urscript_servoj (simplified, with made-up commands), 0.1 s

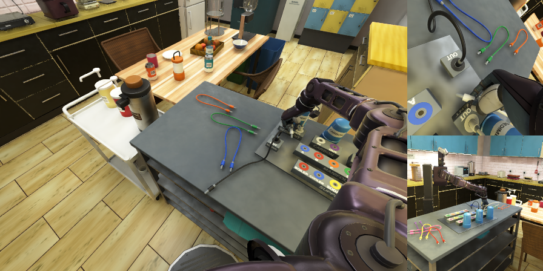R joints 74 70 -90 54 103 -67 -62, 436 -538 63, -30 -33 -89, 68 58 -44, 2, tips 13 29 104, 14 49 105, 6 38 53, -9 35 47, -18 35 43. Torso joints 719. Base. Head -20 50. Camera 124 -30 576, 61 -22 -77, -34 -94 0
servoj([1.2947, 1.2229, -1.5687, 0.9367, 1.7923, -1.1747, -1.0795])
rq_move(250)
set_thumb([0.013, 0.029, 0.104])
set_index([0.014, 0.049, 0.105])
set_middle([0.006, 0.038, 0.053])
set_ring([-0.009, 0.035, 0.047])
set_little([-0.018, 0.035, 0.043])
set_torso([0.719])
set_base([0.000, 0.000, 0.0000])
set_head([-0.3447, 0.8698])

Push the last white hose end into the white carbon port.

servoj([1.3659, 1.3270, -1.5499, 1.1285, 1.6905, -1.1692, -0.9360])
rq_move(255)
set_thumb([0.016, 0.056, 0.092])
set_index([0.018, 0.023, 0.092])
set_middle([0.006, 0.038, 0.052])
